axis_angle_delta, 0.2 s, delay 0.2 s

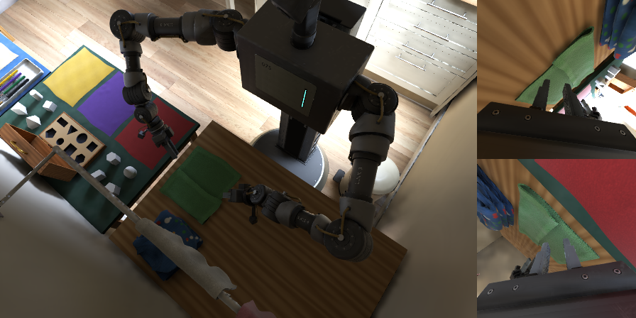R 459 -300 857, 22 65 -73, -55 -53 -64, 26. L 464 -3 857, 21 -66 -73, 54 -54 64, 26. Base. Camera 618 267 1949, -25 -28 -93, -60 79 -8

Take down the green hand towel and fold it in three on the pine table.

right position: -2.2 1.1 -0.9; rotation: -0.46 0.44 -0.77 15.5; gripper: 4.0
left position: -2.4 -1.2 -0.8; rotation: 0.48 0.43 0.76 15.4; gripper: 4.0
base: 0.0 0.0 0.0
